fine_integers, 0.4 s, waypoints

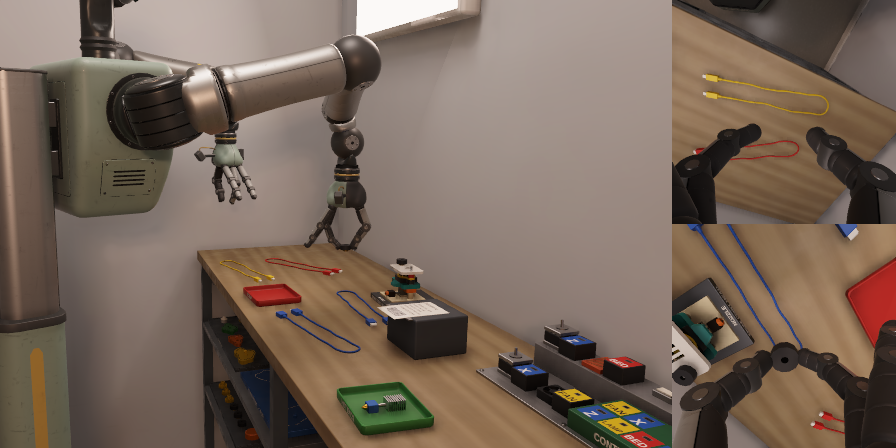R 568 -126 143, 0 0 -100, -67 75 0, 19, tips 0 -19 145, 23 87 142, 0 18 147, -23 87 141. L 502 306 209, 0 -1 -100, 0 100 -1, 39, tips 0 29 145, 23 -102 129, 0 -28 146, -23 -103 129. Base. Camera -393 -1235 431, 63 76 -16, 77 -64 2
56765,-12572,14258,11196,-29335,68,1903,0,-1857,14465,2303,8652,14164,0,1816,14651,-2303,8700,14135,50227,30566,20950,-62,31410,-157,3918,0,2910,14505,2303,-10247,12907,0,-2778,14636,-2303,-10262,12897,0,0,0

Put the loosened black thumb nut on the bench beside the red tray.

54537,-9572,14263,355,-31358,-49,398,0,-874,14100,2303,8903,13985,0,174,14003,-2303,8935,14006,50240,30587,20952,-64,31410,-155,3991,0,3023,14508,2303,-10244,12893,0,-2815,14643,-2303,-10294,12873,6,0,0
